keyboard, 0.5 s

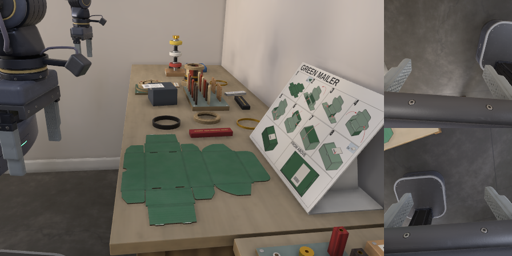R -243 239 460, 0 100 0, -5 0 -100, 110. L -443 251 1338, 0 100 0, -5 0 -100, 110. Base. Camera 445, 2 39 92, 100 -4 0

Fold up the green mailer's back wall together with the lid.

R> d1 f1 s1 L> d1 s1 B 120 -62 8.3
